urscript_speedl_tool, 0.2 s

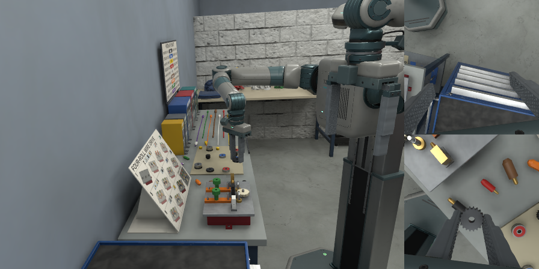R 127 540 1212, 0 100 1, -63 -1 78, 38. L 315 235 602, 0 100 0, 31 0 -95, 128. Base. Camera 684, -2 33 94, 100 5 0

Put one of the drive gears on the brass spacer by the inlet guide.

speedl(in_tool([0.199, -0.175, -0.031, -0.01, 0.00, -0.87]), a=5) # right
rq_move(199) # right
speedl(in_tool([0.001, 0.002, 0.001, 0.00, 0.00, 0.00]), a=5) # left
rq_move(0) # left
set_base([0.000, 0.000, 0.00])
